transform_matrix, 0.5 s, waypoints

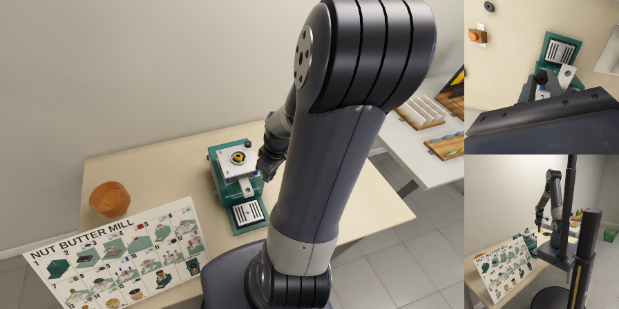R 349 -99 229, 0 -1 -100, -52 85 -1, 25. Base. Head -17 53. Camera 12 131 850, 58 -18 -79, -30 -96 0
matrix: -0.853 -0.521 0.000 0.349 -0.521 0.853 -0.006 -0.099 0.003 -0.005 -1.000 0.229; gripper: 0.025
base: 0.000 0.000 0.000
head: -0.301 0.919

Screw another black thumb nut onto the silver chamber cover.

matrix: -0.732 -0.681 0.004 0.403 -0.681 0.732 0.006 0.003 -0.007 0.001 -1.000 0.265; gripper: 0.020
